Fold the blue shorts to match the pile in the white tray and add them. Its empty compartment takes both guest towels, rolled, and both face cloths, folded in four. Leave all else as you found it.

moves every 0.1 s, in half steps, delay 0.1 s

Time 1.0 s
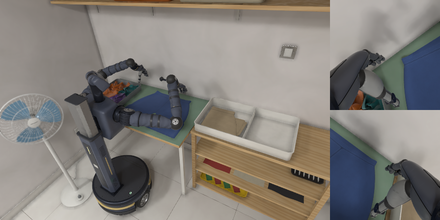C537 R504731600500600500555500584096t515488623i521606624m504606625r487607622l472604602e495730515 L427726674500600500445500416096t515512623i521394624m504394625r487393622l472396602e339706668

hold
E490494
E464481
E431463
E404448
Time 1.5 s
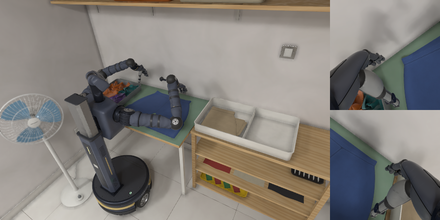C537 R504731600500600500555500584096t515488623i521606624m504606625r487607622l472604602e495730515 L427726674500600500445500416096t515512623i521394624m504394625r487393622l472396602e339706668

E392442
E401447
E429462
hold
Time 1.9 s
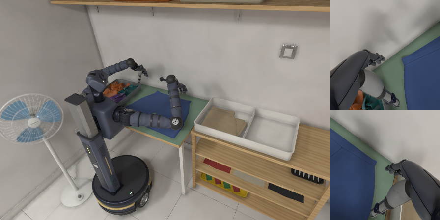C537 R504731600500600500555500584096t515488623i521606624m504606625r487607622l472604602e495730515 L427726674500600500445500416096t515512623i521394624m504394625r487393622l472396602e339706668

hold
hold
hold
hold
hold
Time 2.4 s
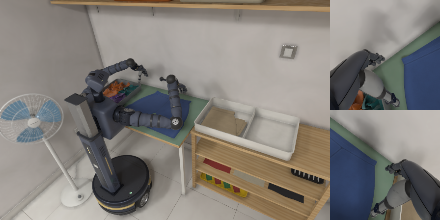C537 R504731600500600500555500584096t515488623i521606624m504606625r487607622l472604602e495730515 L427726674500600500445500416096t515512623i521394624m504394625r487393622l472396602e339706668

hold
E507501
E526502
E554504
E585506
E614508
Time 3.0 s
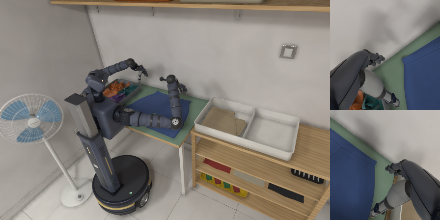C537 R504731600500600500555500584096t515488623i521606624m504606625r487607622l472604602e495730515 L427726674500600500445500416096t515512623i521394624m504394625r487393622l472396602e339706668

E637510
E653512
E662513
E662512
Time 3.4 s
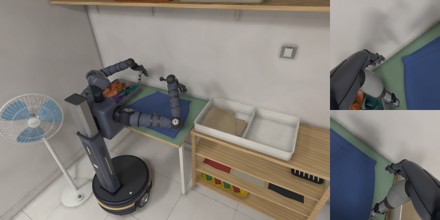C537 R504731600500600500555500584096t515488623i521606624m504606625r487607622l472604602e495730515 L427726674500600500445500416096t515512623i521394624m504394625r487393622l472396602e339706668

E654511
E638510
E615509
E586507
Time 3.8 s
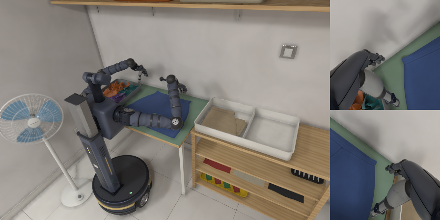C537 R504731600500600500555500584096t515488623i521606624m504606625r487607622l472604602e495730515 L427726674500600500445500416096t515512623i521394624m504394625r487393622l472396602e339706668

E553504
hold
hold
hold
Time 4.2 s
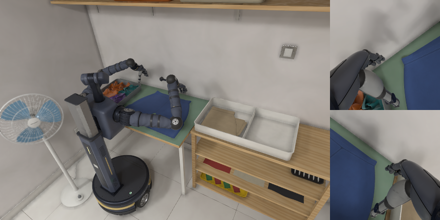C537 R504731600500600500555500584096t515488623i521606624m504606625r487607622l472604602e495730515 L427726674500600500445500416096t515512623i521394624m504394625r487393622l472396602e339706668

hold
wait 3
E489499
E467496
E437491
